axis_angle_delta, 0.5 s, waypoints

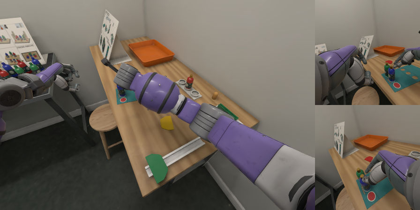R 687 62 912, 45 54 -72, 77 -64 0, 8, tips 15 30 125, 16 60 126, 7 45 63, -10 43 55. L 622 215 973, 39 -46 -80, -91 -5 -42, 15, tips 17 -26 106, 17 -68 108, 6 -44 75, -10 -41 66. Base. Head -11 48. Camera 177 -15 1266, 65 -13 -74, -20 -98 0

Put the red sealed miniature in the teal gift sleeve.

right position: -1.8 -19.8 2.9; rotation: -0.05 0.11 0.99 5.6; gripper: 3.0; thumb: 0.0 -1.5 0.0; index: -0.1 1.8 -0.1; middle: 0.0 -0.2 1.1; ring: 0.0 -0.2 1.0
left position: 0.0 0.0 0.0; rotation: -0.76 -0.49 0.43 0.1; gripper: 1.5; thumb: 0.0 0.0 0.0; index: 0.0 0.1 0.0; middle: 0.0 0.0 -0.1; ring: 0.0 0.0 0.0
base: 0.0 0.0 0.0
